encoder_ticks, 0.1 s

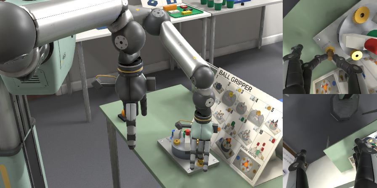R joints 151 62 -130 138 -82 28 69, 361 -303 396, 0 0 -100, 0 100 0, 126, tips 0 -75 145, 23 74 147, 0 74 147, -23 74 147. L joints 82 1 -118 62 -62 6 53, 570 17 66, -1 1 -100, 20 98 1, 11, tips 0 16 144, 23 -78 145, 0 -13 146, -23 -84 143. Torso joints 813. Base. Camera 440 -1092 897, -6 88 -46, 100 5 -4
3761,2751,569,3623,1119,2371,2834,126,0,-75,145,23,74,147,0,74,147,-23,74,147,2986,2059,705,2749,1341,2119,2648,11,0,16,144,23,-78,145,0,-13,146,-23,-84,143,813,0,0,2048

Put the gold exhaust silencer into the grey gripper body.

3761,2751,568,3623,1119,2371,2834,126,0,-75,145,23,74,147,0,74,147,-23,74,147,2981,2057,703,2742,1344,2118,2645,0,0,8,142,23,-78,146,0,-3,142,-23,-88,140,813,0,0,2048
